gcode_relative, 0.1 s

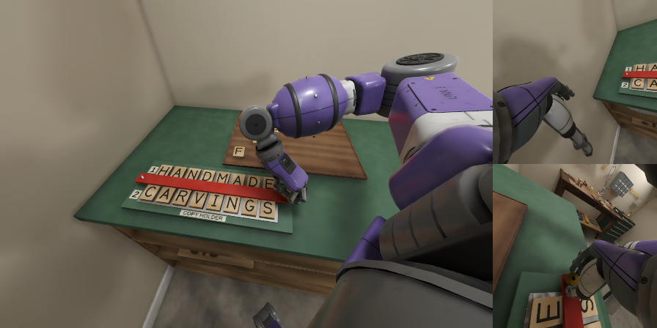R 274 -300 55, -1 0 -100, -97 -22 1, 30, tips 14 24 125, 24 69 125, 6 69 125, -10 40 65. L 445 222 247, 0 0 -100, -100 0 0, 96, tips 15 12 123, 21 -106 124, 4 -106 125, -13 -107 122. Base. Head -40 47. Camera 153 -51 446, 52 -44 -73, -64 -76 0

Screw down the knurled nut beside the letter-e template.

T1 G91 G1 X0.0 Y0.0 Z0.0 A0.0 B0.1 C8.5 S29.5
